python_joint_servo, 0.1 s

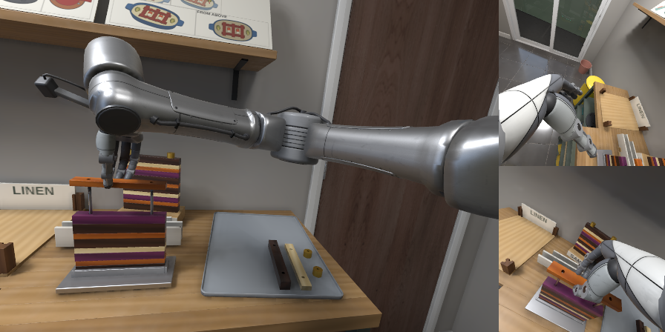R joints 80 36 -64 102 48 -104 110, 719 -62 232, 11 11 -99, 83 -56 4, 19, tips 15 32 134, 25 67 136, 7 67 135, -11 67 132. L joints 93 82 -60 125 -108 88 -22, 575 230 370, 64 -49 -59, -36 -87 33, 104, tips 9 10 133, 25 -112 135, 7 -113 135, -11 -113 131. Torso joints 717. Base. Camera 195 89 386, 66 -72 -21, -72 -69 9
right.servo_j([1.404, 0.635, -1.111, 1.785, 0.841, -1.823, 1.912])
right.gripper.move(0.019)
right.move_thumb(0.015, 0.032, 0.134)
right.move_index(0.025, 0.067, 0.136)
right.move_middle(0.007, 0.067, 0.135)
right.move_ring(-0.011, 0.067, 0.132)
left.servo_j([1.622, 1.437, -1.039, 2.181, -1.884, 1.531, -0.391])
left.gripper.move(0.104)
left.move_thumb(0.009, 0.010, 0.133)
left.move_index(0.025, -0.112, 0.135)
left.move_middle(0.007, -0.113, 0.135)
left.move_ring(-0.011, -0.113, 0.131)
torso.move(0.717)
base.move(0.000, 0.000, 0.000)

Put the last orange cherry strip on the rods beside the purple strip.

right.servo_j([1.421, 0.647, -1.145, 1.788, 0.859, -1.799, 1.932])
right.gripper.move(0.004)
right.move_thumb(0.013, 0.048, 0.129)
right.move_index(0.024, 0.059, 0.133)
right.move_middle(0.006, 0.064, 0.134)
right.move_ring(-0.011, 0.063, 0.131)
left.servo_j([1.625, 1.437, -1.037, 2.178, -1.881, 1.533, -0.394])
torso.move(0.715)
